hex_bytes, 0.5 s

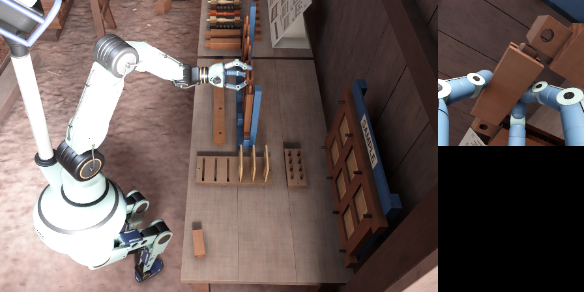R 111 996 1056, 100 -4 -2, 4 100 0, 24, tips 0 -30 145, 6 14 140, -6 14 140. Base. Camera 1289, 0 81 59, 100 0 0

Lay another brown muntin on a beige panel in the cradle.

81185C8037FE8078A7EEA800800800800800800800800800800800800
